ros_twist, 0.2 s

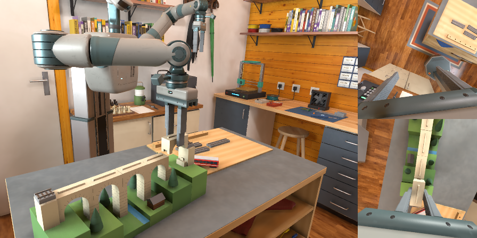R 585 -483 186, 1 1 -100, -91 42 0, 36. L 388 400 435, 0 0 -100, 0 -100 0, 128. Base. Camera 835 -1153 470, -32 90 -29, 94 35 4

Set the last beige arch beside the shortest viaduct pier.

right_twist: {linear: {x: 0.003, y: -0.003, z: -0.024}, angular: {x: 0.00, y: 0.00, z: 0.00}}
right_gripper: {position: 0.026}
left_twist: {linear: {x: 0.000, y: 0.000, z: 0.000}, angular: {x: 0.00, y: 0.00, z: 0.00}}
left_gripper: {position: 0.128}
cmd_vel: {linear: {x: 0.000, y: 0.000}, angular: {z: 0.00}}
